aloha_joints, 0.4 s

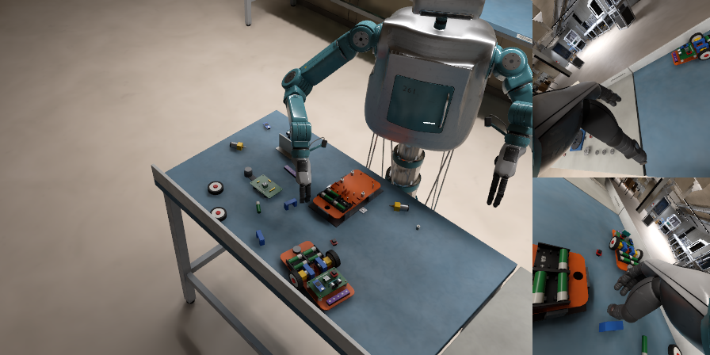R joints 18 47 -27 102 45 -54 6, 475 -286 84, 3 2 -100, 92 38 4, 29, tips 16 25 124, 24 69 125, 6 69 125. L joints 44 38 -15 122 41 -110 32, 467 279 327, 0 0 -100, -100 0 0, 96, tips 15 12 123, 21 -106 124, 4 -106 125. Torso joints 430. Base. Camera 1696 93 1389, -66 -28 -69, -39 92 0
[0.776, 0.671, -0.263, 2.129, 0.721, -1.921, 0.565, 1.00, 0.015, 0.012, 0.123, 0.021, -0.106, 0.124, 0.004, -0.106, 0.125, 0.317, 0.813, -0.471, 1.778, 0.780, -0.948, 0.103, 0.30, 0.016, 0.025, 0.124, 0.024, 0.069, 0.125, 0.006, 0.069, 0.125, 0.430, 0.000, 0.000, 0.000]

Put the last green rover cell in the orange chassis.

[0.776, 0.672, -0.263, 2.129, 0.721, -1.921, 0.564, 1.00, 0.015, 0.012, 0.123, 0.021, -0.106, 0.124, 0.004, -0.106, 0.125, 0.258, 0.738, -0.390, 1.806, 0.498, -1.051, 0.436, 0.30, 0.016, 0.025, 0.124, 0.024, 0.069, 0.125, 0.006, 0.068, 0.125, 0.430, 0.000, 0.000, 0.000]
